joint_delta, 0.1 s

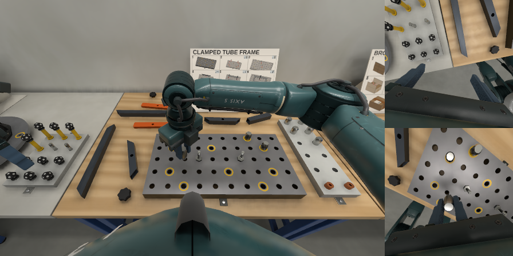R joints 84 12 -85 101 -95 94 45, 380 28 981, 0 0 -100, 70 -71 0, 23. L joints 92 94 -79 119 -84 102 0, 320 431 1054, 0 0 -100, -44 -90 0, 110. Torso joints 421. Base. Head 0 45. Camera 111 0 1351, 71 0 -71, 0 -100 0

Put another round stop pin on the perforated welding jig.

R485432482456478482524477 B500500500 E500500
